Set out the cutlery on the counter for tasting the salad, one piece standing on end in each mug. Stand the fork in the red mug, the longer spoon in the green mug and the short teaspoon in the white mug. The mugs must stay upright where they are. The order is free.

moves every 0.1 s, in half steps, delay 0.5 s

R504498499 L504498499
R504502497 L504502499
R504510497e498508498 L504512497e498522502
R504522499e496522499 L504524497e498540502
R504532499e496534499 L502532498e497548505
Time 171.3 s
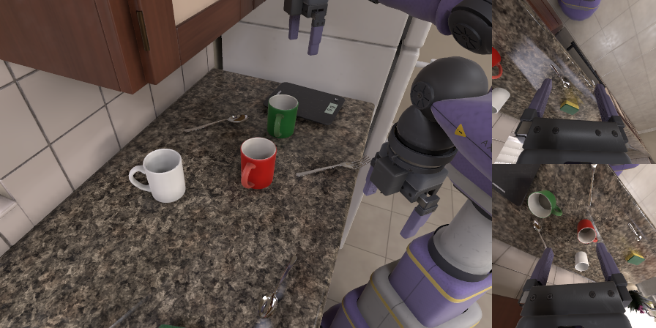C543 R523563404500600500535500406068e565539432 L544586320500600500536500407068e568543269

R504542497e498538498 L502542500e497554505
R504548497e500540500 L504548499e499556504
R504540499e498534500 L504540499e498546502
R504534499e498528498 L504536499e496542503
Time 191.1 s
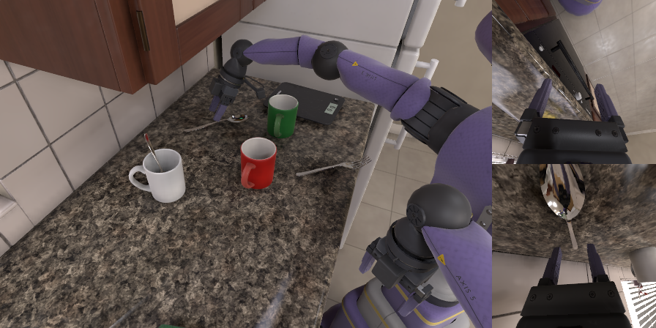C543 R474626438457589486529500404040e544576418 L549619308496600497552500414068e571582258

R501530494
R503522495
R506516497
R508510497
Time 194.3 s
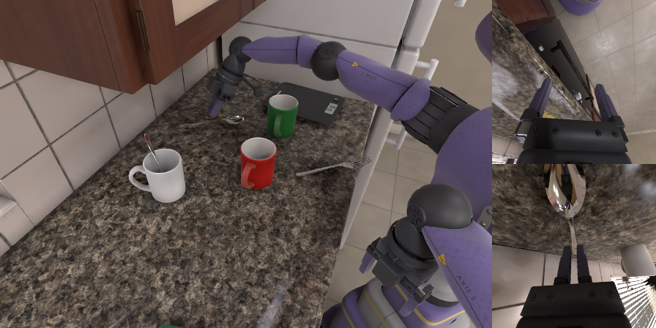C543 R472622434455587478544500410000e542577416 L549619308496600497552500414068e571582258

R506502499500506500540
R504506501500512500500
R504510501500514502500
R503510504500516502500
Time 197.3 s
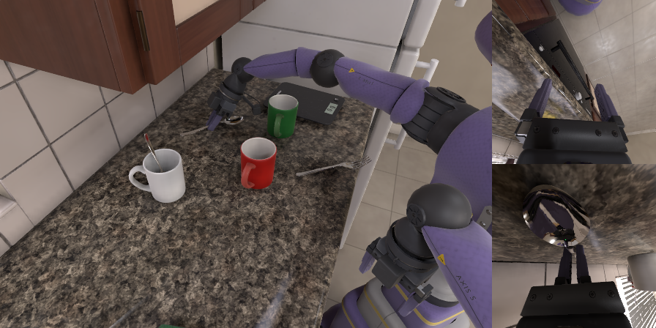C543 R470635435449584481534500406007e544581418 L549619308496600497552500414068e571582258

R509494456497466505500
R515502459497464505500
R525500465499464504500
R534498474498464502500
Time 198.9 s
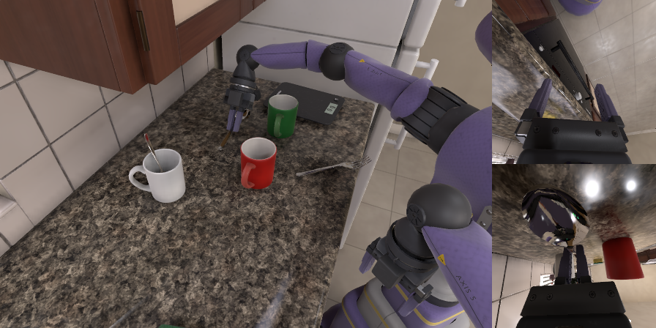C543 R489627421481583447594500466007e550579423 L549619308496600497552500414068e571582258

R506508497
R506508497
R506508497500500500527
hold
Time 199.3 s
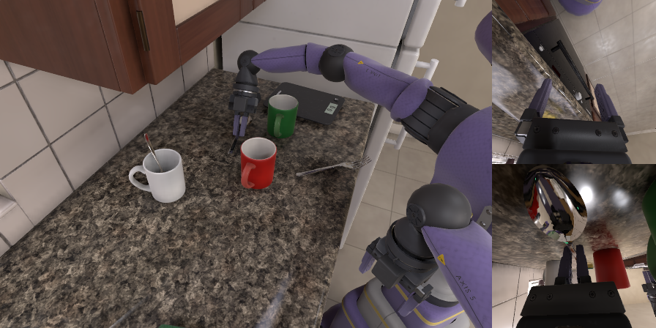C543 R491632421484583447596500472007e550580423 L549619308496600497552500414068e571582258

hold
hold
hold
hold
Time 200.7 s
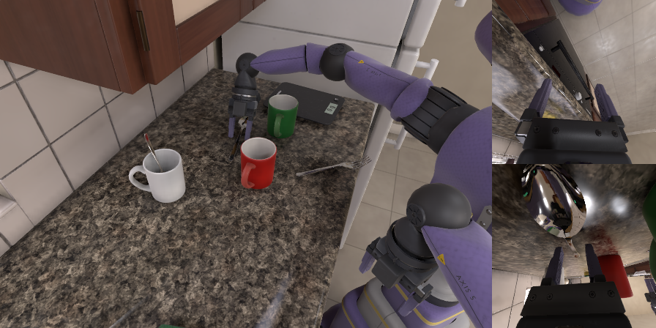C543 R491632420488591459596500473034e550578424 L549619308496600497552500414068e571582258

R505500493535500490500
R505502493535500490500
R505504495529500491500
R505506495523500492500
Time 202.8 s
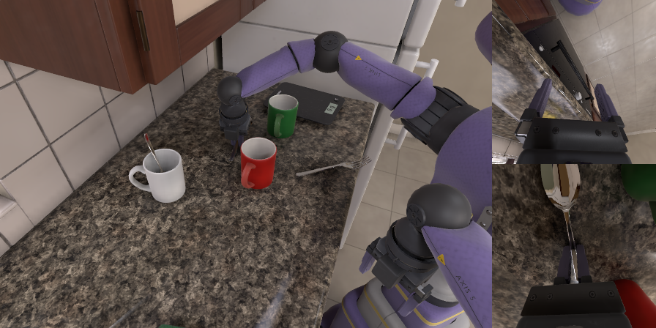C543 R491635418506597522596500472009e541569413 L549619308496600497552500414068e571582258

R504498501
R503498504
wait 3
R506478499
R508456499500498502500
R520436499506492499500
R535428500510484496500
R547432500514476498500e540486530
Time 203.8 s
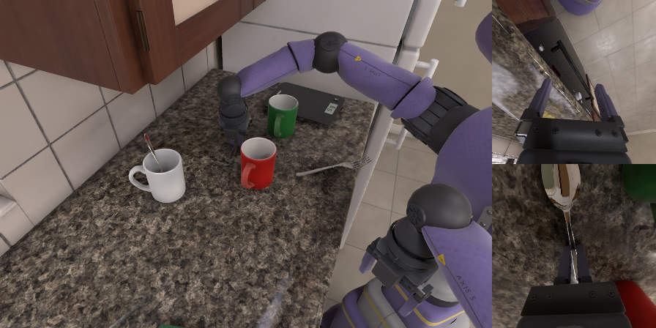C543 R490635418506597522596500472009e541569412 L549619308496600497552500414068e571582258

R557440501516472497500e546494535
R564438497508474499500e553506540
R570434492498478498500e553520540
R562440485484490499500e543514527
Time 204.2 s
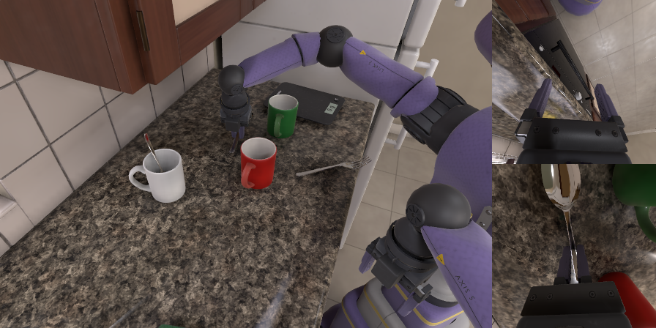C543 R493625418505597524597501477008e546564416 L549619308496600497552500414068e571582258

R550450481471502499500e535492512
R539460481467510499500e531480505
R530466483468514501500e529480503
R524470484466514502500e527484504
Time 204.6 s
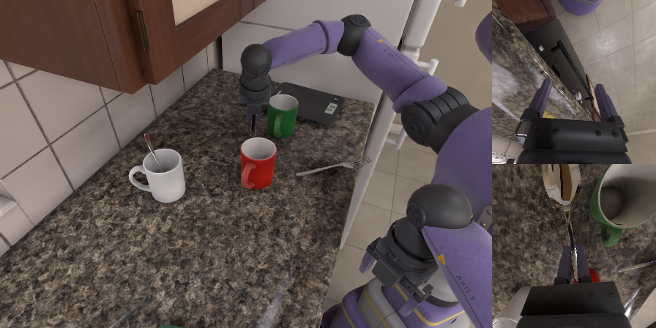C543 R504611418499595531600502497008e559566426 L549619308496600497552500414068e571582258

R522470486466514504500e521494505
R518472489468514505500e519504507
R516474489468512505500
R513476492466512506500
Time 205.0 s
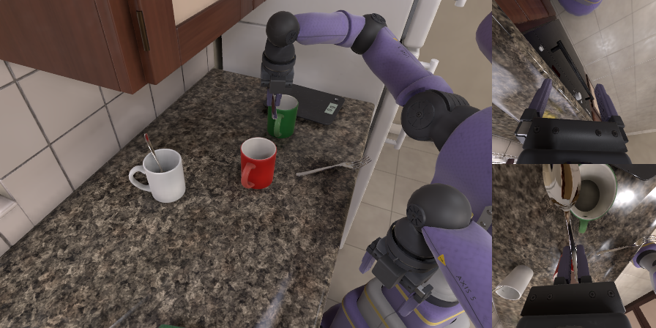C543 R513600414498599511600502495008e567564429 L549619308496600497552500414068e571582258

R510478496467510508500
R506480501467508510500
R501484508469508509500
R498488511473506509500
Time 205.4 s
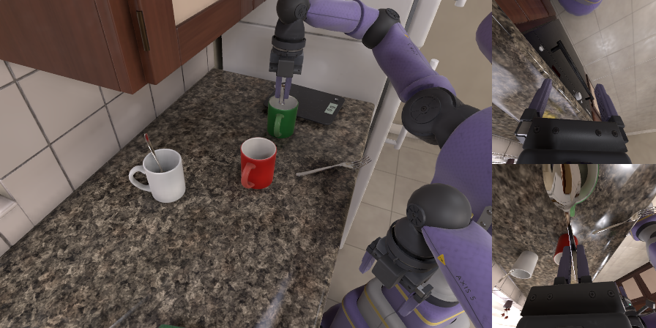C543 R517594411495599485599502484008e573564431 L549619308496600497552500414068e571582258

R498492511479504506500
R499494508485502505500
R499494504489502504500
R502496502494500503500
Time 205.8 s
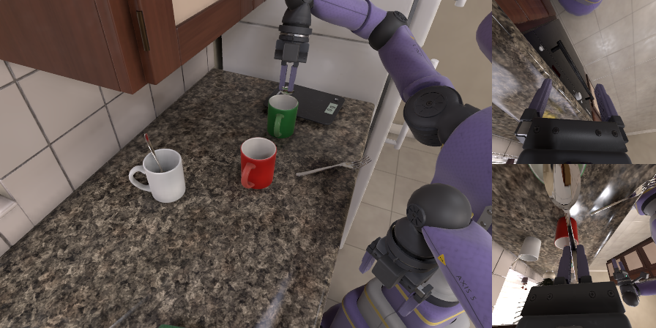C543 R518590411488591461597503476008e577566432 L549619308496600497552500414068e571582258

R504498499498500502500
hold
hold
hold
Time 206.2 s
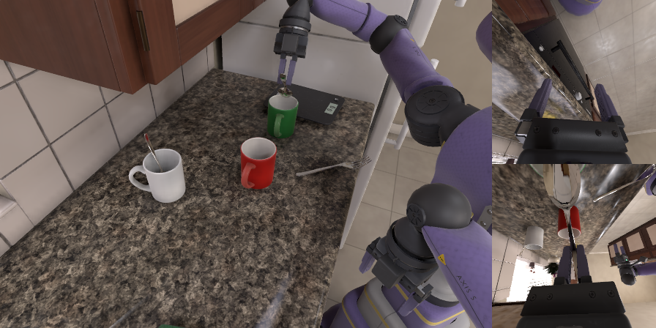C543 R517588414483583447596502473008e578568433 L549619308496600497552500414068e571582258

hold
R502500498
hold
hold
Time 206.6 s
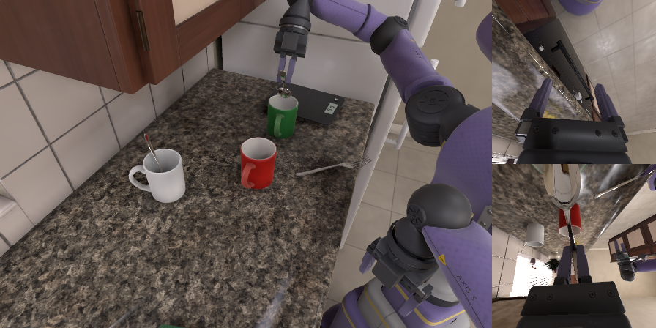C543 R517588414482582446596503472008e578568433 L549619308496600497552500414068e571582258

hold
R505510503494500501500
R507522507487500504500
R508532513483500505500
R509538517483500505500
R509542519483500505500
R512542520483498505500
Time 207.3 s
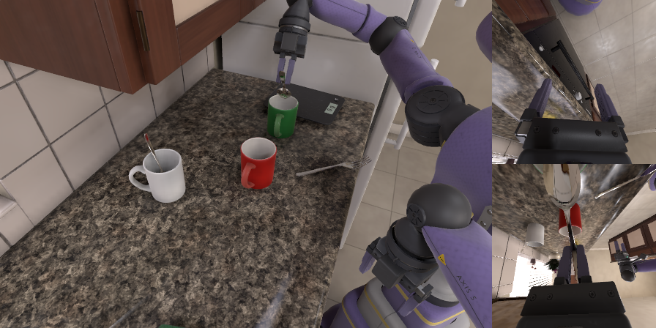C543 R516589414482581444596503472008e578569433 L549619308496600497552500414068e571582258

R509534517487498504500
R508526511490500504500
R507518507492500503500
R505512505494500503500
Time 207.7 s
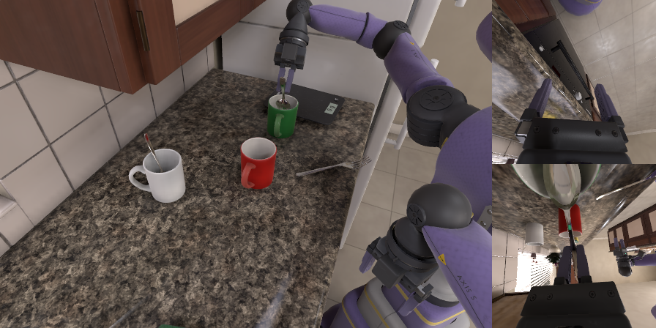C543 R517598418479571433596502472008e582572434 L549619308496600497552500414068e571582258

R505510505496500501500
R505508503496500501500
R505508503
R504506501496500503525
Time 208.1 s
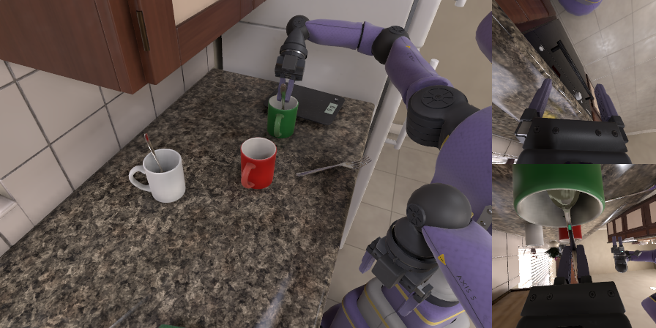C543 R519604421477563426596503473008e582575435 L549619308496600497552500414068e571582258

R504502499
R504498499500500500500
hold
hold
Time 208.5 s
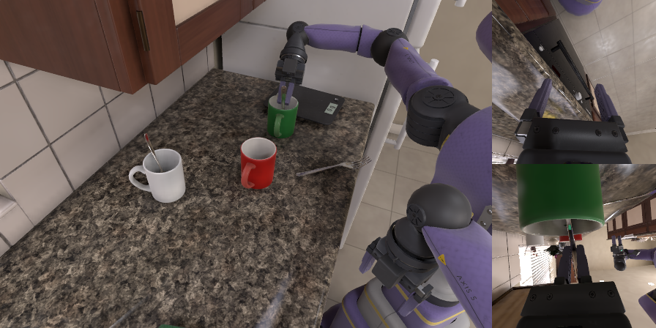C543 R519607422477561424596502473008e582576435 L549619308496600497552500414068e571582258

hold
hold
hold
R509480519
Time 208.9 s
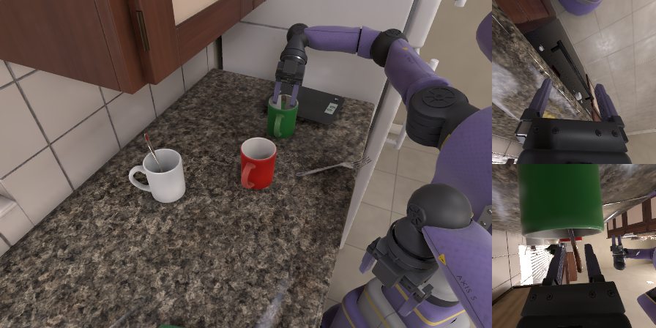C543 R519607423477560424596503473033e582576435 L549619308496600497552500414068e571582258

R518464537502502500500
R533468529510512496500
R547478512519522493500
R554488497523524490500
R551498489523526490506e571484486
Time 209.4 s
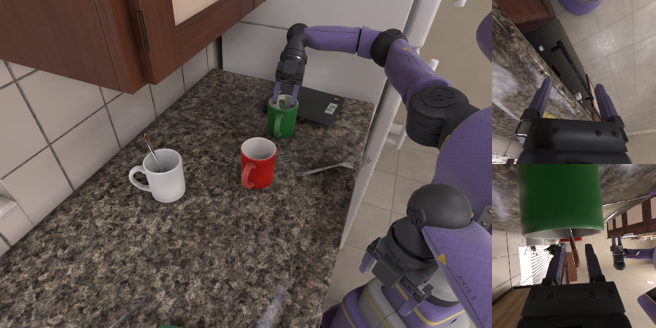C543 R520606424477560424596503473033e581576435 L549619308496600497552500414068e571582258

R548504484522526488500e566498485
R548506482522526486500e560506484
R545508480522526484500e552508483
R543508479520526485500e540512485
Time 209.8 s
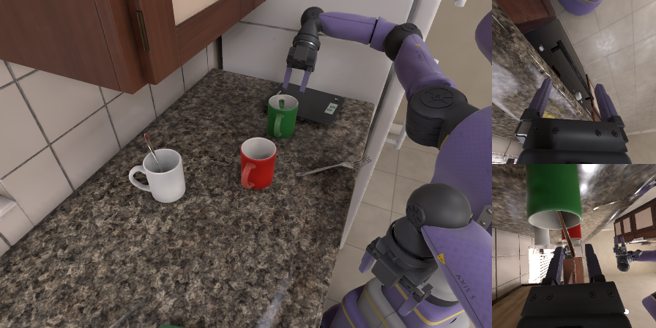C543 R528601428470570435592502460033e593571433 L549619308496600497552500414068e571582258

R539512477519524483500e534510486
R535514478519524483500e523508490
R529518477517524481500e513496492
R522522474517524479500e501484496
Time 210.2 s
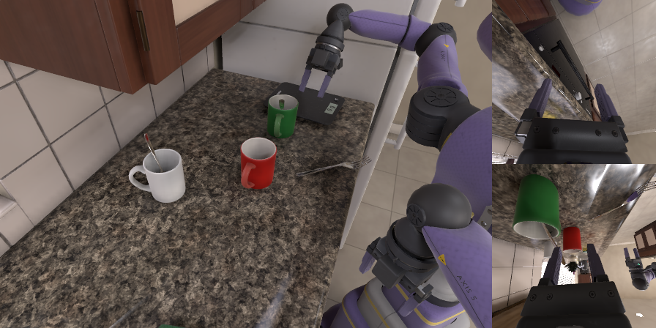C543 R538603425466583456582502442039e608571430 L549619308496600497552500414068e571582258

R513526471516524477500e488478502
R505528469516522477500
R494534466516522477500
R486540466514522475500
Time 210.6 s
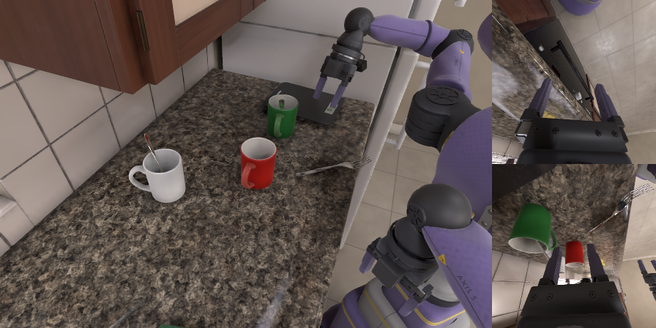C543 R546606420471592475569502428039e614572427 L549619308496600497552500414068e571582258

R482540463514522473500
R483538458514520473500
R488536455512520474500
R494530454510522474500
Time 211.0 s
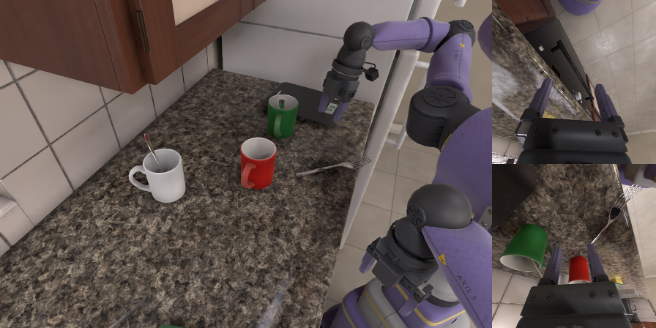C543 R546613413485599492555502417039e609566428 L549619308496600497552500414068e571582258

R500520453508522476500
R508512452507520479500
R510508462503516483500
R508504472502512488500
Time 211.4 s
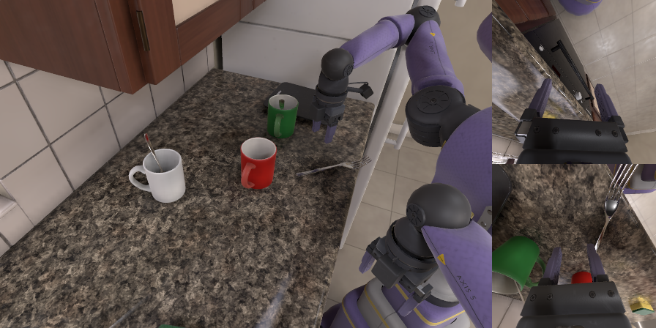C543 R542622404506600504541501409039e586563432 L549619308496600497552500414068e571582258

R507502479502508489500
R505502483501506492500
R505500491
R504498497500502500500
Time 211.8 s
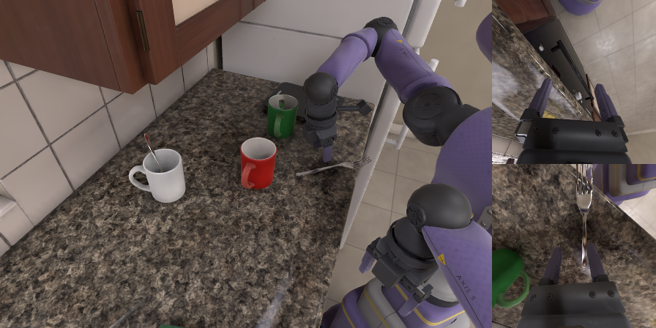C543 R543626395524597507527501404039e570570432 L549619308496600497552500414068e571582258

hold
hold
R506516501
R508534501
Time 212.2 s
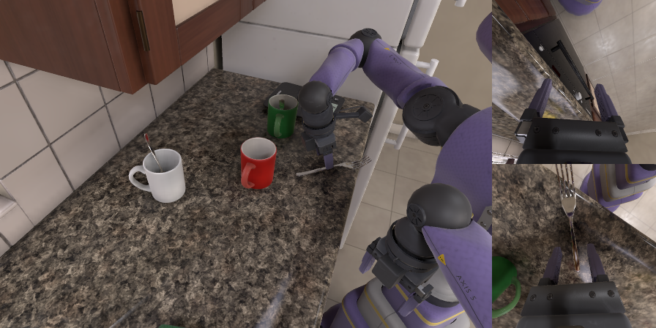C543 R543627391530595507523500403039e565575431 L549619308496600497552500414068e571582258

R508532501
R506522499
R504516499
R502512500
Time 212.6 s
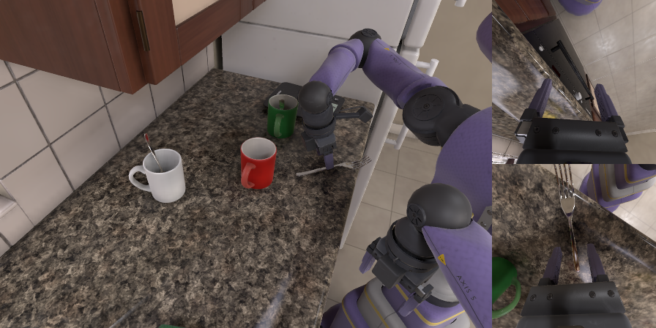C543 R544628391530595507522500402039e565575431 L549619308496600497552500414068e571582258

R502506500
hold
hold
R504498499500500500460
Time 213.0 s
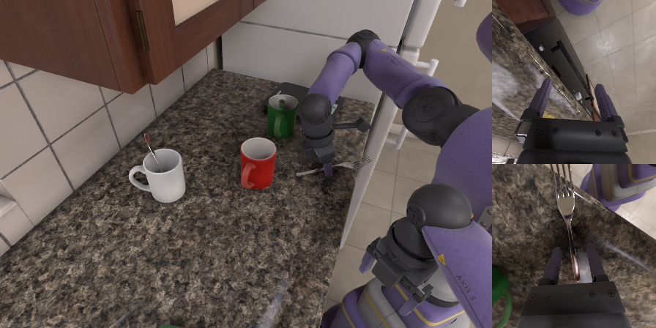C543 R544635392530595507522500403039e564575431 L549619308496600497552500414068e571582258

hold
hold
hold
hold
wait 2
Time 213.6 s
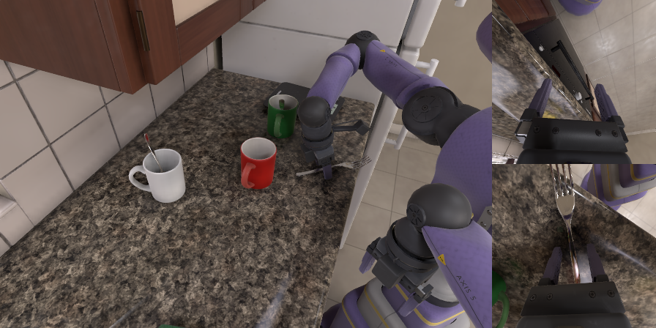C543 R544635392530595507522500403039e564576431 L549619308496600497552500414068e571582258

hold
R502480498
R500458498500500502500
R489440498498500511500
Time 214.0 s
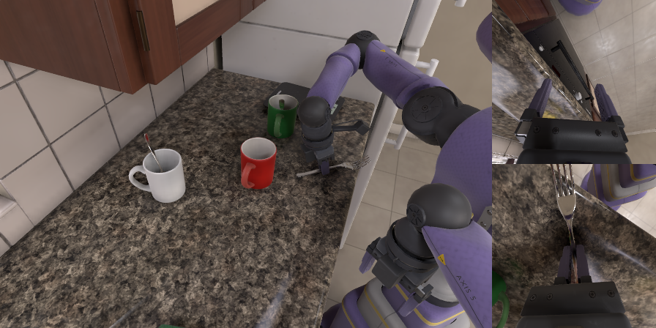C543 R544635392530595507522500403008e564576431 L549619308496600497552500414068e571582258

R477428494497502519500
R464430492496506525500
R456438489493506532500
R452444490493506534500
R450446490494506536500
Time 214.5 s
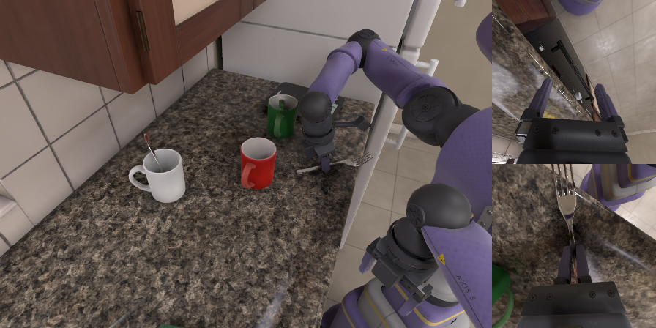C543 R543629391528596507522500403008e566573431 L549619308496600497552500414068e571582258

R450444492494506536500
R450442494496506535500
R449440498496506537500
R447440501496506537500
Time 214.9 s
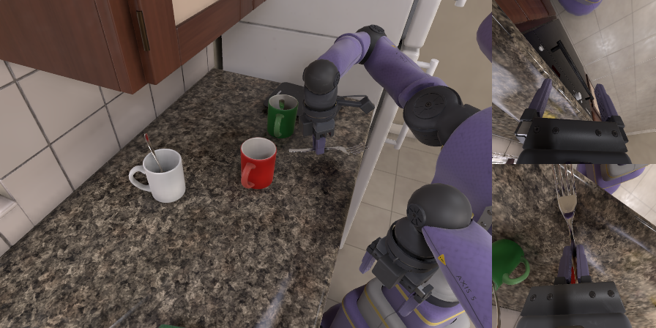C543 R535614389508600501519500402008e567573431 L549619308496600497552500414068e571582258

R446438503496506535500e450538480
R444438503498506535500e449530476 Le498500500
R441444502498508537500e458516479
R441452500498510537500e469506485
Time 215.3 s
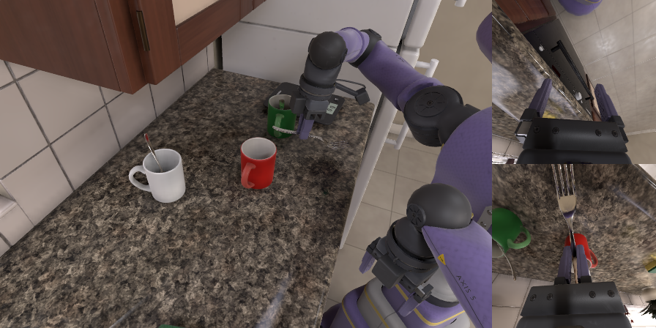C543 R523602388482598497514500401008e563576430 L549619308496600497552500414068e571582258

R440464496500510536500e476504488
R440474492500510536500
R446484491499510531500
R458490491500508524500
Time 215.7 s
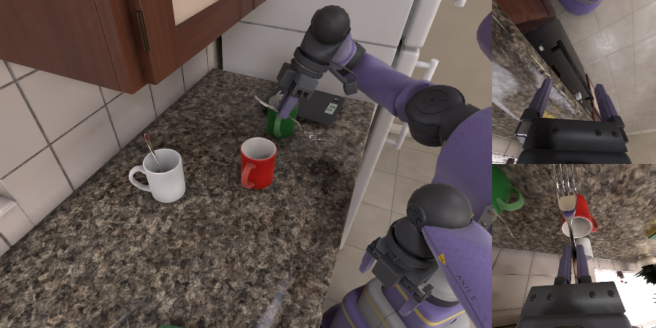C543 R510589388457590495510500401008e554582426 L549619308496600497552500414068e571582258

R468492491501506518500
R476494492500504514500
R489496496
R500498498
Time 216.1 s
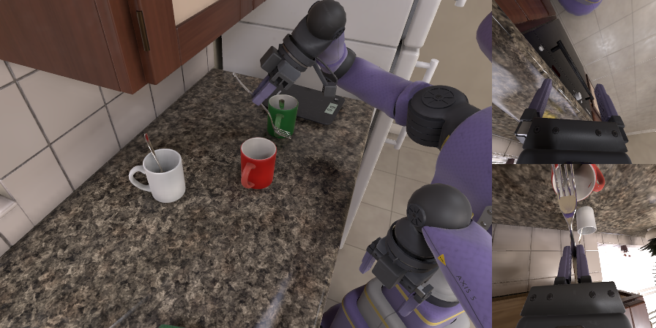C543 R496582387435576498502500400008e549583423 L549619308496600497552500414068e571582258

R504498499500500502500
hold
hold
R504518499
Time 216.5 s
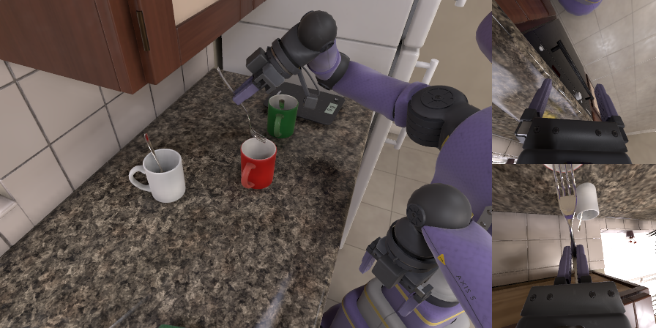C543 R489581385426568501498500400008e547584422 L549619308496600497552500414068e571582258

R506538499
R510548498
R512554498
R510556500
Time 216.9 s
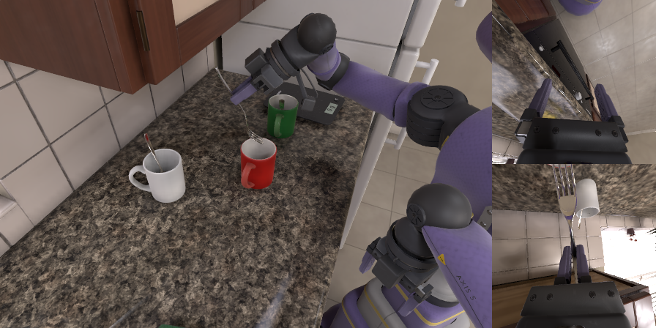C543 R489581386426567501498500400008e548584422 L549619308496600497552500414068e571582258

R510554500
R510544498
R508532499
R506522499
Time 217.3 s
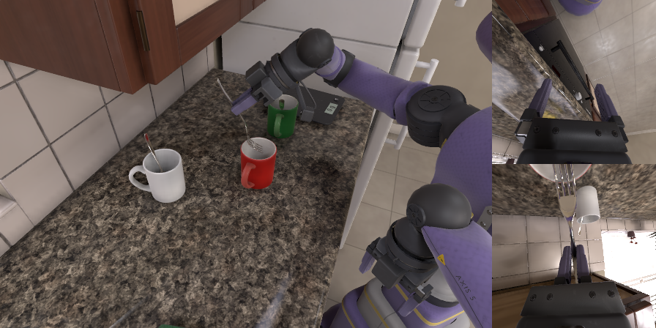C543 R490590385425567502498500400008e555583427 L549619308496600497552500414068e571582258

R506516499
R506512499
R506510499
R504510499
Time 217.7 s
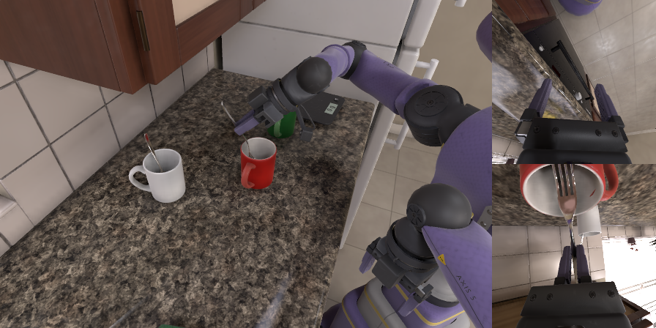C543 R491601385425567502498500400008e560580429 L549619308496600497552500414068e571582258

R504508499500500500526
hold
hold
hold
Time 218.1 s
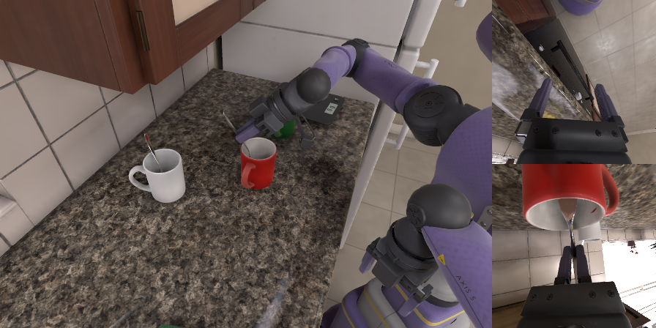C543 R492605385426567502498500400008e560580430 L549619308496600497552500414068e571582258

hold
hold
hold
hold
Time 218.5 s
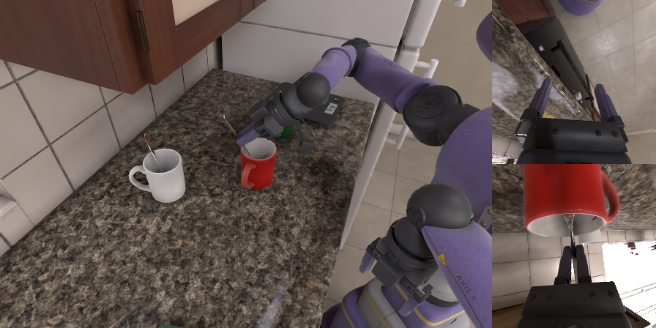C543 R492607385426567502498500400020e561579430 L549619308496600497552500414068e571582258

R522480498
R538460500
R538442508500504498500
R535432514499506492534
R543438517500504488500
R551450514500500488500e511498504
